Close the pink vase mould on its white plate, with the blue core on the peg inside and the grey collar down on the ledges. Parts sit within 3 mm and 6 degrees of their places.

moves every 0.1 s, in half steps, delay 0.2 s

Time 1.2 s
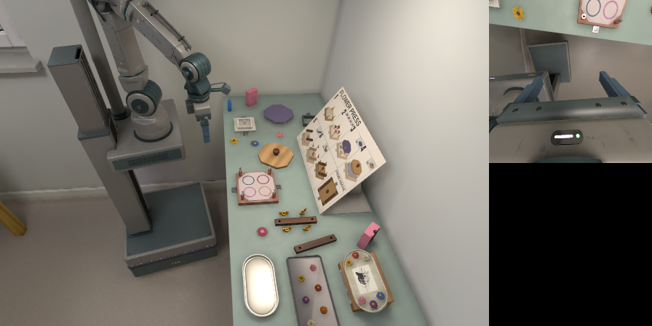C546 R465663449500600501529501404110e398566490

hold
B497500496
B488500486
B475501471
B462502455
R496498496 B452502443
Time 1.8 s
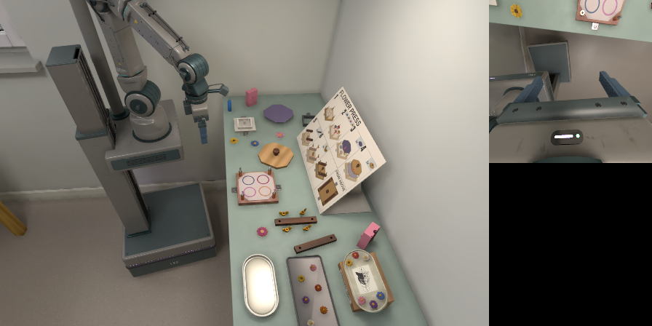C546 R459664445499600501525501403110e393566488

B444503436
B439504429
R498500500 B435505424
B434505424
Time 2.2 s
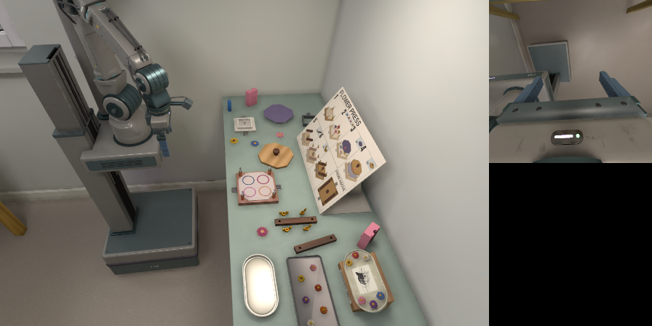C546 R427663428500600501507501400110e371566483

B436505427
B441504432
B448503441
B456502451
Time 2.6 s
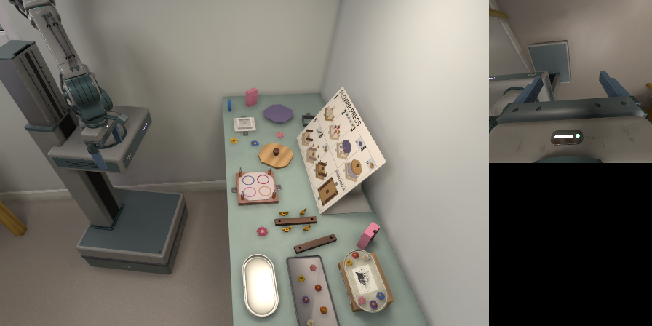C546 R386663416500600501485501401110e343566482

B467502462
B479501476
B492501490
R506500501 B506501492
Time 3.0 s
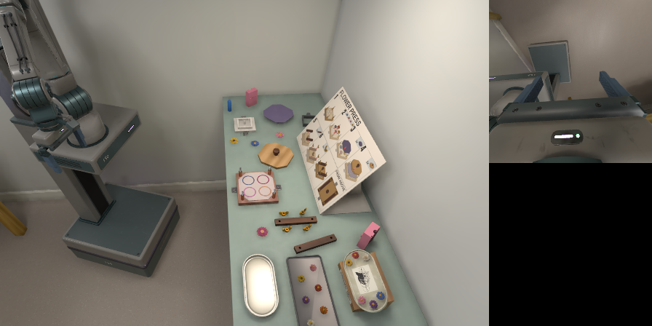C546 R363663414500600501473501404110e328566484

B519500480
R504502500 B532500461
R500502498 B543498444
B553497434
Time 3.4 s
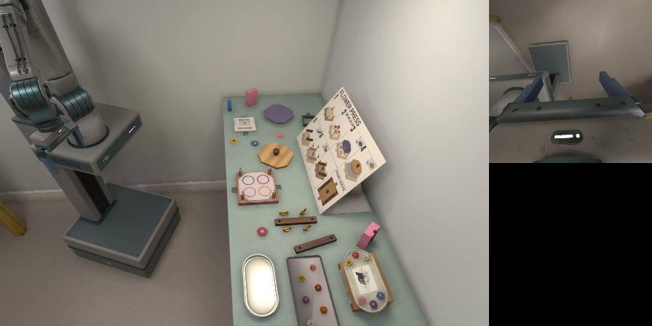C546 R367663409500600501468501405110e334566482

B560496426
B564496424
R500500498 B565495422
B564495424
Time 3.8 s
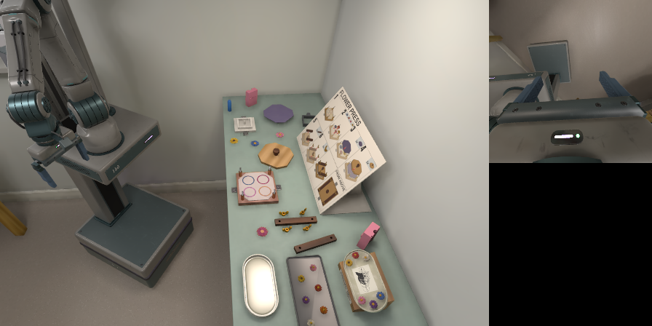C546 R373663395500600501451501413110e355566471

B559495430
B552496441
B542497453
B530498467
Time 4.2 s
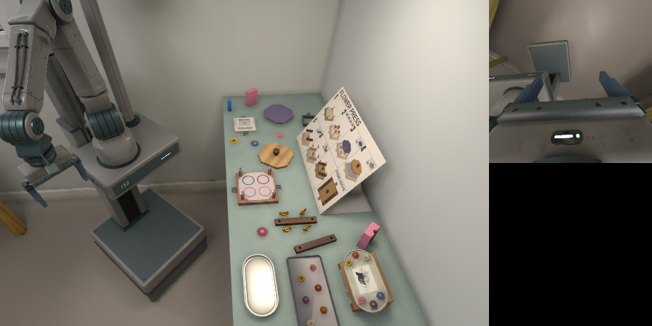C546 R376664377500600501435501424110e374566456

B517499482
R500498502 B506499498
B504499511
B509499523
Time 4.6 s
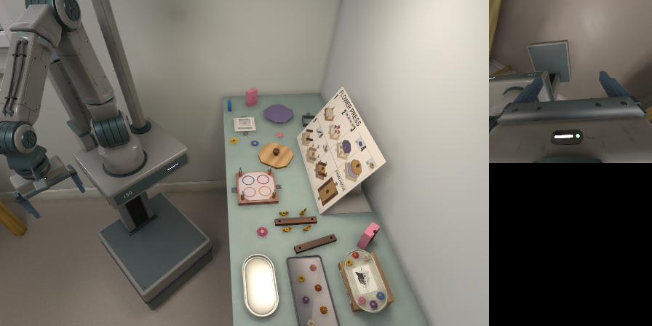C546 R377663371500600501430501429110e380566449

B516499535
R504502498 B522500547
B526500558
B530501567
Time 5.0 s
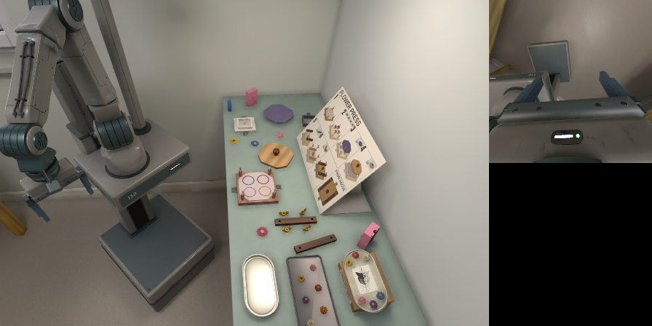C546 R388663367501600501436501423110e385566446

B533501575
B536502582
R502500500 B537502586
B538503589
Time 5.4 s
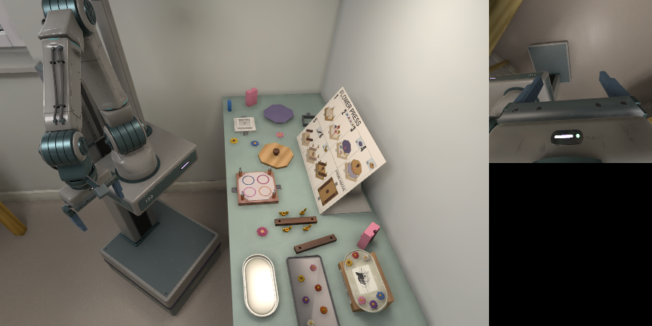C546 R415663363500600501452501412110e397566439

B538503588
B538503585
B536503579
B533503574
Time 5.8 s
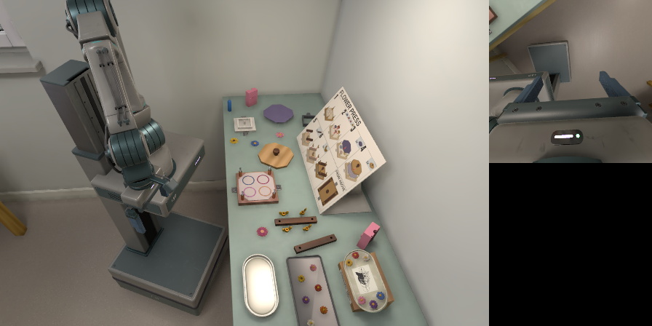C546 R450663365500600501474501403110e413566435

B529503566
B525502555
R498500500 B520502543
B515501531
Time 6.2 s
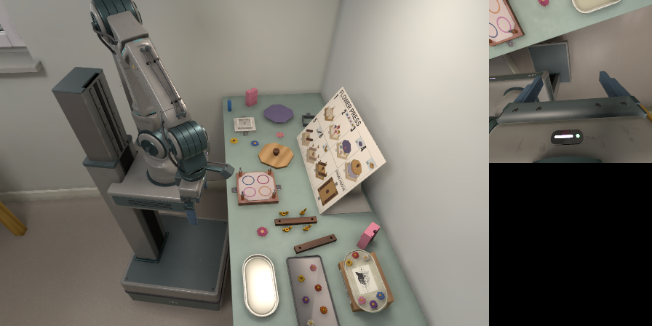C546 R478663373500600501495501400110e427566434

B509501519
hold
R498500498
hold
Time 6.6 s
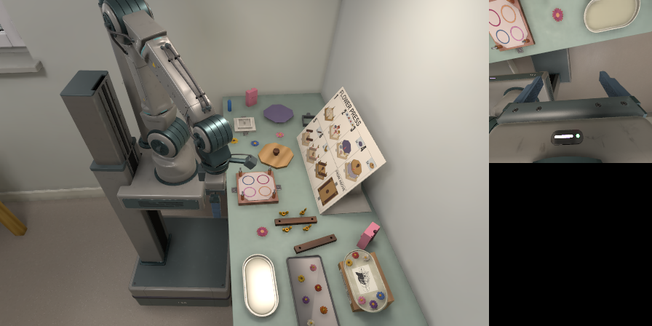C546 R484664376500600501500501400110e431566435

hold
hold
R500500504 B500500500
R504502520
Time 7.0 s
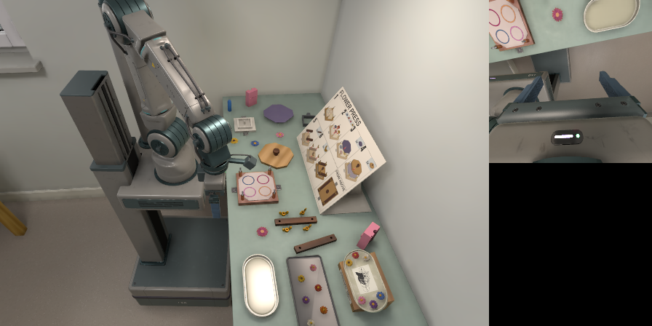C546 R483664376500600501499501400110e431566435

R510506543
R516512573
R522514594
R525516608
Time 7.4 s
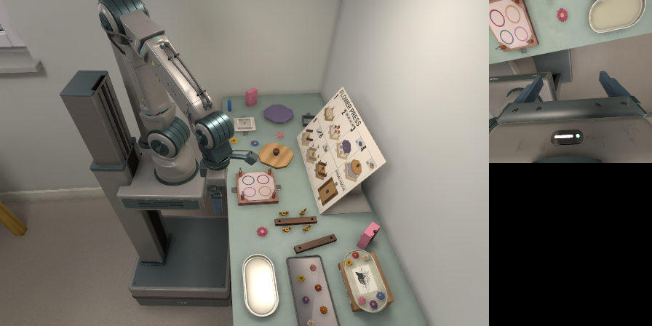C546 R485665385500600501499501400110e427566437

R525516610
R526516612
R526516614502500498493
R526516614
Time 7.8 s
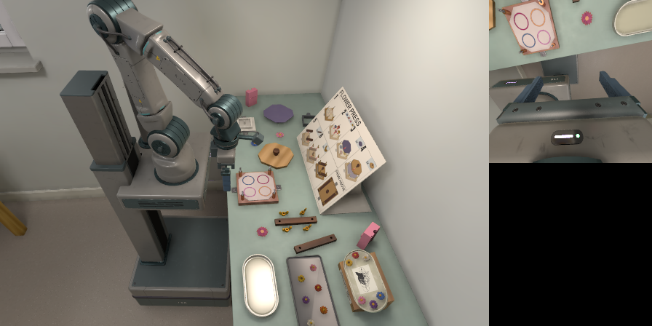C546 R490668407499600500499500400110e420567439

R528516612502500500495
R526516614502500500500
R526516614502500500494
R524516614
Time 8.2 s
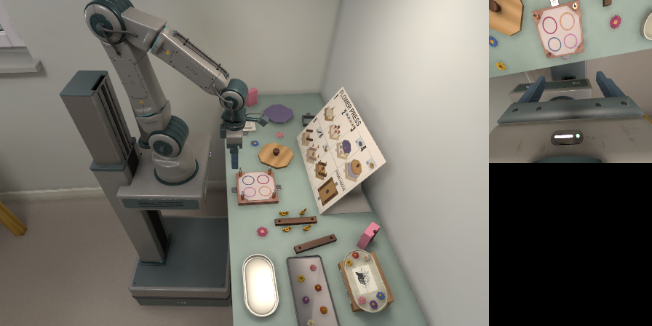C546 R494672431500600500499500400098e420567440

R522518615502500500495
R520518617
R516518617502500500494
R514518617
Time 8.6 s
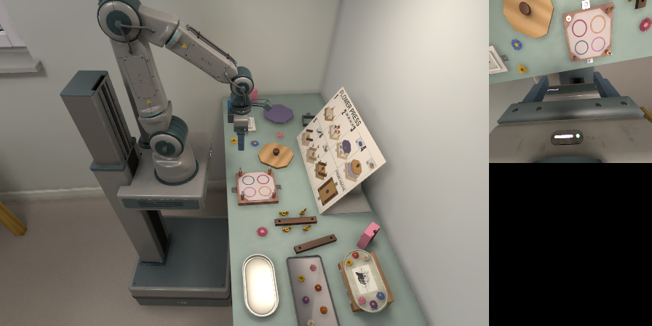C546 R498676458499600499499499400081e428566440

R510518618504500500495
R504520618
R500520618502500500494
R498520619
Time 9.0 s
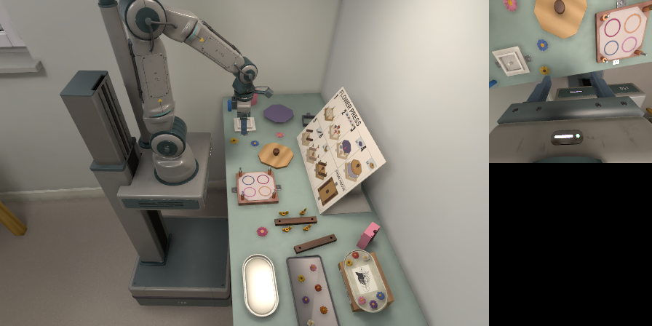C546 R499680482500600500499500400070e441566442

R494520617502500500495
R488522615
R484522614502498500494
R478522614
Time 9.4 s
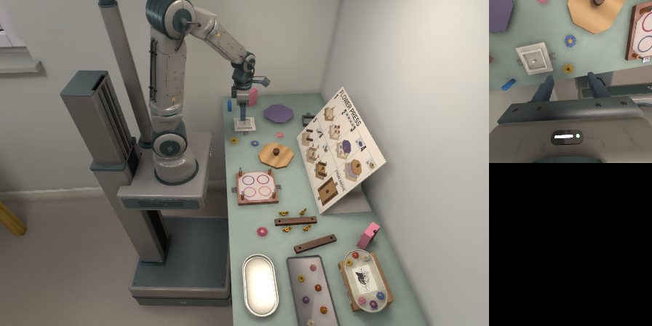C546 R497684506500600500499500400059e457568449

R473522613502500500495
R471522611
R471522609500500500494
R471522609
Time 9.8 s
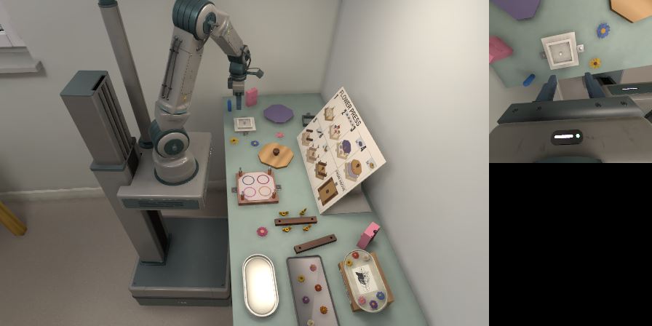C546 R491689530500600500499500400048e469574462

R471524609502500498496
R471526605
R472528597502500500500
R482536568
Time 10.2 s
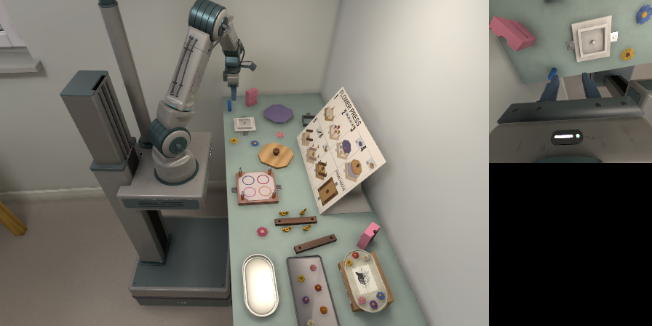C546 R484694552500600500499500400044e474583479

R491540535
R499530510
R500516502
hold
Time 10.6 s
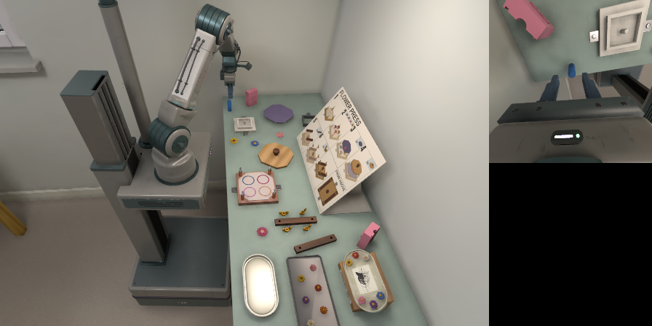C546 R482701559500600500499500400044e476590488

hold
hold
hold
R492518495e506506503
R483536491
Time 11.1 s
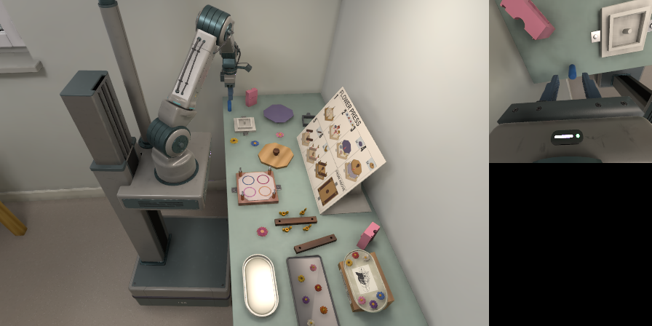C546 R482702559500600500499500400044e476590488

R485548493
R494548499
R498536500
R500518500500500500460
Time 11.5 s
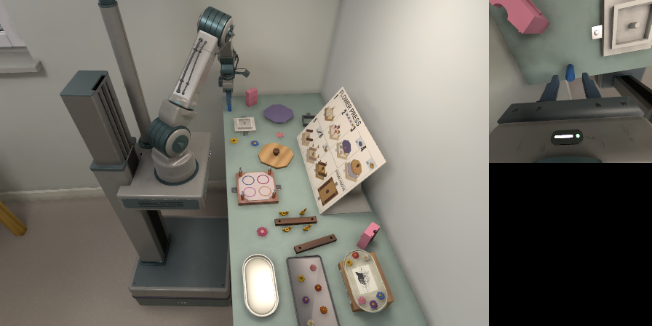C546 R480712558500600500499500400044e477593492

R500506500500500500460
R500504498500500500471
hold
hold
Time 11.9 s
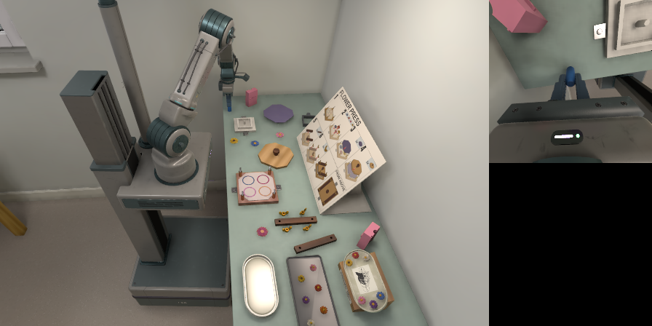C546 R480713558500600500499500400017e477594493

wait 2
R502486500
R502466498
R507442487
R514432473
R528440453
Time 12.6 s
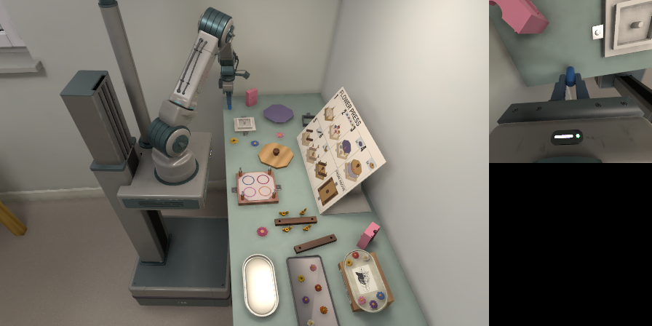C546 R481704556500600500499500400017e476591489

R540458432
R549478420
R551492415
R549500418
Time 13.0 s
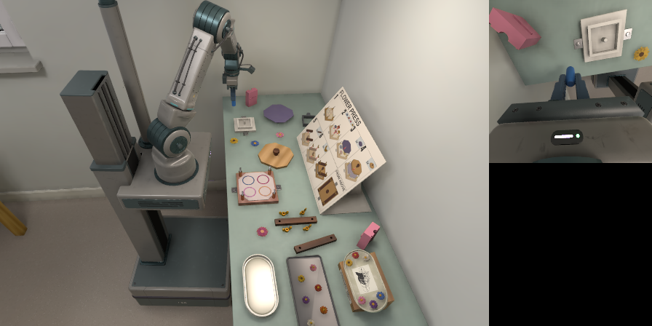C546 R490697542500600501499501400017e476583477

R544504424e510486453
R533510443
R523516464
R511516485
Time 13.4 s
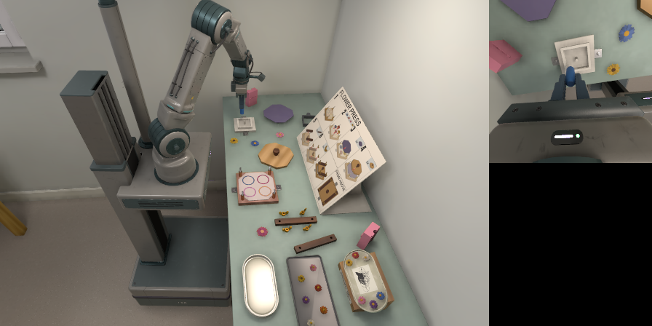C546 R498698528500600501499501400017e478580467

R502512496
R500506500
hold
hold
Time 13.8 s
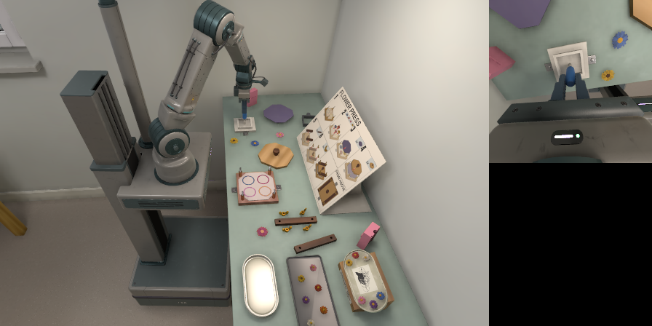C546 R499700527500600500499500400017e479580467

hold
R500514500
R500526502
R500530502
R500526502
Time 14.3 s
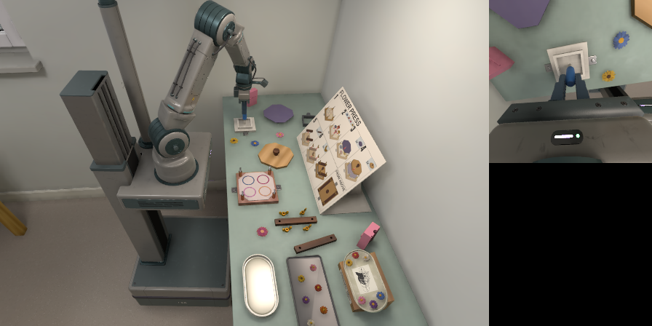C546 R499703527500600500499500400017e480582469

R500524498
R500524498
R500518500
R500510500
